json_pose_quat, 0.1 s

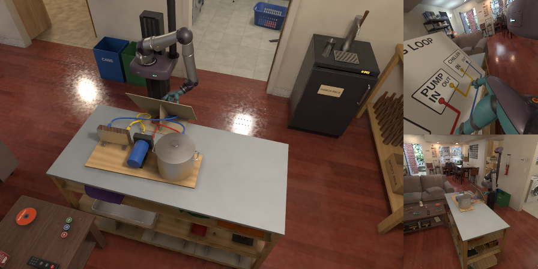R 278 230 84, 82 -3 -57, -3 -100 0, 96, tips 15 -12 123, 24 106 124, 7 106 125, -10 40 66, -21 39 59. Base. Camera 1560 707 1325, -65 -12 -75, -23 97 4
{"arm": {"position": [0.278, 0.230, 0.084], "rotation": [0.008, 0.886, -0.012, 0.463], "gripper": 0.096, "thumb": [0.015, -0.012, 0.123], "index": [0.024, 0.106, 0.124], "middle": [0.007, 0.106, 0.125], "ring": [-0.010, 0.040, 0.066], "little": [-0.021, 0.039, 0.059]}, "base": [0.000, 0.000, 0.000]}

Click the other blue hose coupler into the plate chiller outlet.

{"arm": {"position": [0.281, 0.229, 0.082], "rotation": [0.009, 0.887, -0.012, 0.462], "middle": [0.007, 0.107, 0.125]}}
